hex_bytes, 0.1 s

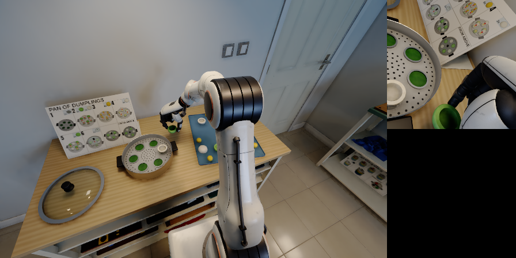R -125 625 650, 1 100 0, -94 0 34, 30, tips 21 30 176, 21 101 178, 9 62 97, -14 58 86, -31 57 78. Base. Camera 748, 0 70 72, 100 0 0

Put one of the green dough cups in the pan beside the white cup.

8C48EF81380680A784E41800800800800800800800800800800800800800800800800800800
